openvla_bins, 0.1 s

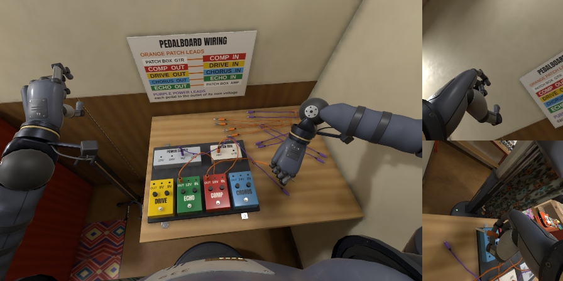R 229 112 600, -4 54 84, -46 74 -50, 1, tips 18 35 106, 19 56 108, 7 45 63, -10 43 56, -22 42 51. L -334 -125 462, -9 -42 90, 6 91 42, 33, tips 16 -14 110, 15 -80 110, 6 -43 74, -10 -40 66, -21 -39 60. Base. Head -6 55. Camera 745, 0 -57 -82

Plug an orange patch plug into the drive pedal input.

113 119 125 132 126 141 0 128 128 128 128 128 128 128 128 128 128 128 128 128 128 128 128 128 128 128 128 128 88 128 128 128 128 128 128 128 128 128 128 128 128 128 128 128 128 128 128 128 128
